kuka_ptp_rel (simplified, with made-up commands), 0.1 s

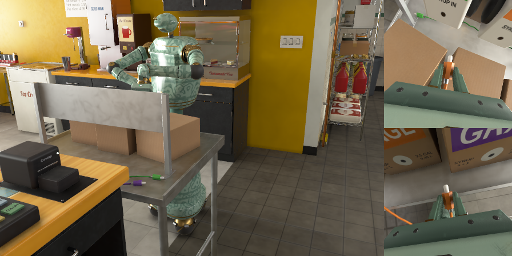R joints 74 18 -120 121 48 -86 -56, 329 -16 85, 46 21 -86, 41 -91 -1, 23. L joints 75 53 -76 105 81 -106 -65, 538 335 264, 46 29 -84, 53 -85 0, 23. Torso joints 493. Base. Camera 1542 1885 750, -63 -70 -33, -74 67 -2

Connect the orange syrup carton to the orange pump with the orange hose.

R: PTP_REL {A1 0.31, A2 -3.55, A3 1.17, A4 -3.07, A5 6.07, A6 0.53, A7 -1.86}
R: GRIP(0.3)
L: PTP_REL {A1 0.78, A2 -3.12, A3 -0.14, A4 -3.92, A5 -0.31, A6 1.59, A7 -3.12}
L: GRIP(0.0)
